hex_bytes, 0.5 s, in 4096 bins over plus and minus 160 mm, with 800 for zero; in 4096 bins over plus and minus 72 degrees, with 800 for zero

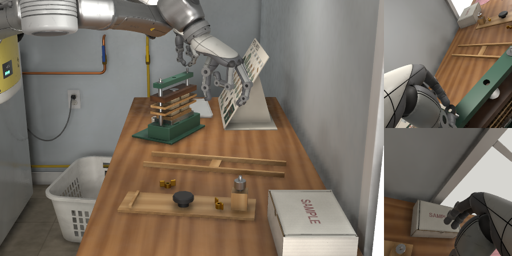R 75 337 1283, 0 100 0, 87 0 -49, 66, tips 12 10 134, 26 92 136, 7 92 135, -11 44 71. L -19 409 2000, 0 100 0, -70 0 71, 6, tips 17 -36 123, 18 -67 124, 7 -48 69, -11 -46 61. Base. Camera 639, 0 31 95, 100 0 0

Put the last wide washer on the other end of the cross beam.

8008008008008008005CB8008008008008008008008008008008008007F680383C800800800FFF80080080080080080080080180E800800800800800800
